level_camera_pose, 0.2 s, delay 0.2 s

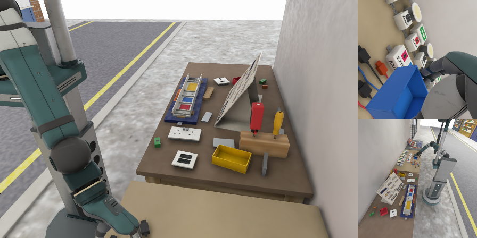R -141 507 255, -13 87 -47, 97 0 -26, 82, tips 15 -1 125, 23 98 126, 6 93 126. Base. Camera 688, -2 54 84, 100 3 0
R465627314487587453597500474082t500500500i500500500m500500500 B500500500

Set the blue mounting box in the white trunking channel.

R465627314487587453597500474067t499510501m501492500 B411499509
